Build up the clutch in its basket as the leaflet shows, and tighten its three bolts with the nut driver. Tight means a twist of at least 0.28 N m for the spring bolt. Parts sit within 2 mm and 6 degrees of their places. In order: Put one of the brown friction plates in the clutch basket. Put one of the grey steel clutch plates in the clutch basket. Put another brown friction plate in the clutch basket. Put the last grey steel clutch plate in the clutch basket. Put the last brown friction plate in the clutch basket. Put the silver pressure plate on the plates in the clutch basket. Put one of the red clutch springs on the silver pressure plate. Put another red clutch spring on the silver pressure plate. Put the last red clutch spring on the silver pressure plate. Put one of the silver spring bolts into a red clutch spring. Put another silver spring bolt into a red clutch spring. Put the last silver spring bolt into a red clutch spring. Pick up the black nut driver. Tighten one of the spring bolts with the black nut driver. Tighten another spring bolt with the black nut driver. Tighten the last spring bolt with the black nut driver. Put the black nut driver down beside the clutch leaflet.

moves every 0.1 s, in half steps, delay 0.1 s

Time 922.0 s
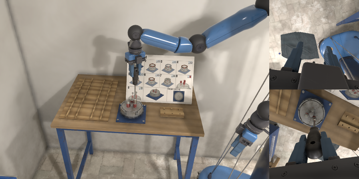C534 R503662525500600500592500540031e581619531 L610698427466594498542517589050e709648431

R506498500500612498500
R506498498500612498500
R506498498500614498500
R506498496500612498500
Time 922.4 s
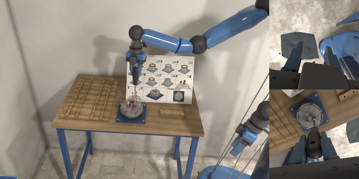C534 R504662525500600500590500456031e582620531 L610698427466594498542517589050e709648431

R506498496500612498500
R506498496500612500500
R504498496500614500500
R502498494500614498500
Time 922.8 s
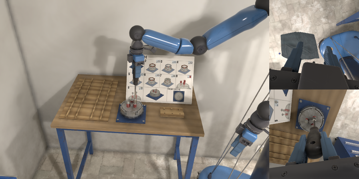C534 R505662524499600500525500403031e583621531 L610698427466594498542517589050e709648431

R500498494500612498500
R500498496498612498500
R500498496498614500500
R500498496500614500500
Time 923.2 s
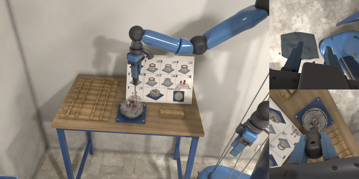C534 R504662524500600500443500418031e582621530 L610698427466594498542517589050e709648431

R498498496500612500500
R498498498500612498500
R496498500500614498500
R496498500500614500500
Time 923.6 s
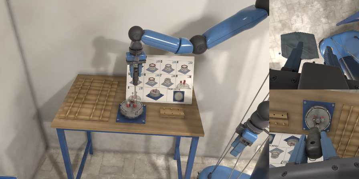C534 R504662523500600501401500490031e582620530 L610698427466594498542517589050e709648431

R498498502500614500500
R498498502500608500500
R500498502500568500500
R500498500500526500500
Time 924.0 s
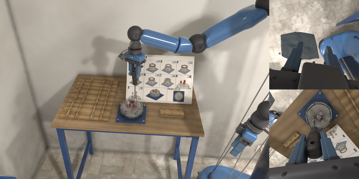C534 R503662523500600500422500562031e581618530 L610698427466594498542517589050e709648431

hold
R502498500500508500500
hold
hold
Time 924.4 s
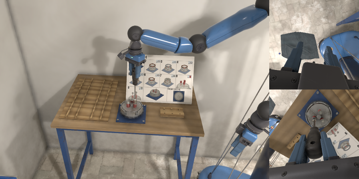C534 R503662523500600500425500566031e581619530 L610698427466594498542517589050e709648431

R500494498500498498500
R500492498500490498500
R502486498500482500500
R504488500500474500500
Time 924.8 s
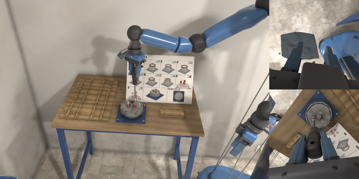C534 R503661523501600500421500562031e580618530 L610698427466594498542517589050e709648431

R502488502500456500500
R498490506500438500500
R491494520500430500500
R487498532500428500500
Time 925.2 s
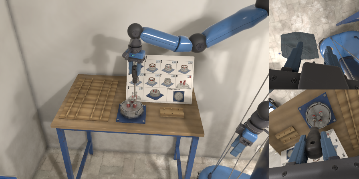C534 R503659524500600500404500528031e580618530 L610698427466594498542517589050e709648431

R485498536500428500500
R487498532500428500500
R495502522500428500500
R500504508500434500500
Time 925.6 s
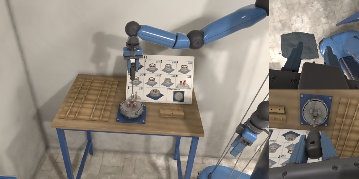C534 R500659532500600500403500474031e578615534 L610698427466594498542517589050e709648431

R502504500500460500500
R500500500500486500500
hold
R500498500
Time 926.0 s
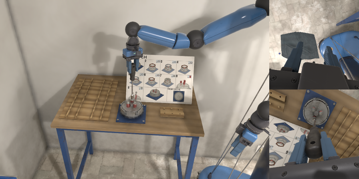C534 R500660532500600500413500450031e578615534 L610698427466594498542517589050e709648431

hold
R502500498
R502502498
R502504498
R502506500
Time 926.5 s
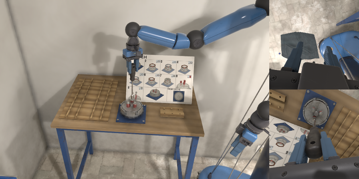C534 R500661532500600500413500451031e579615534 L610698427466594498542517589050e709648431

R500506500500508500500
R500504500500516500500
R500504500500518500500
R500506500500516500500
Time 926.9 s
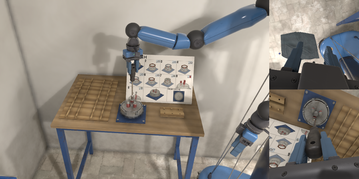C534 R500661532500600500409500458031e579615534 L610698427466594498542517589050e709648431

R498506500500510500500
hold
hold
R500506502500492500500
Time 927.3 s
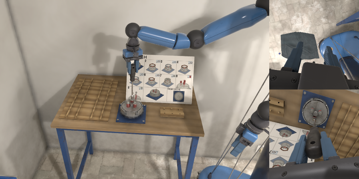C534 R500661532500600500407500463031e578615534 L610698427466594498542517589050e709648431

R500506502500486500500
R500506500500490500500
R500506500
R500506500500506500500
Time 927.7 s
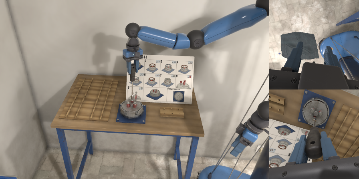C534 R500661532500600500410500457031e578615534 L610698427466594498542517589050e709648431

R500506500500514500500
hold
R500506502500504500500
hold
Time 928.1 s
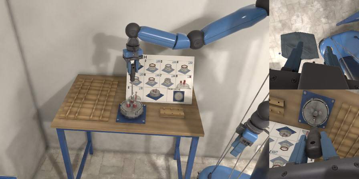C534 R500661532500600500407500463031e579615534 L610698427466594498542517589050e709648431

hold
R500498500500484500500
R502490500500470500500
R500490500500480500500
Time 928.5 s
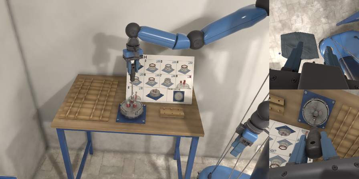C534 R500661532500600500410500456031e579615534 L610698427466594498542517589050e709648431

R502494500500494500500
R502496500
hold
R500500500
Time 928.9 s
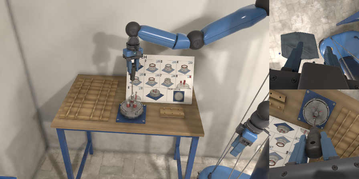C534 R500660532500600500413500451031e579615534 L610698427466594498542517589050e709648431

R500504502
R500508502
R500508500500506500500
R500506500500514500500
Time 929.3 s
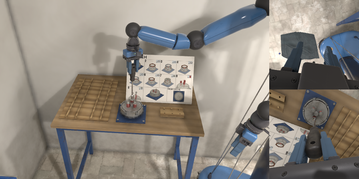C534 R500662532500600500413500451031e579615534 L610698427466594498542517589050e709648431

R500502498500518500500
R500500498498518500500
hold
hold
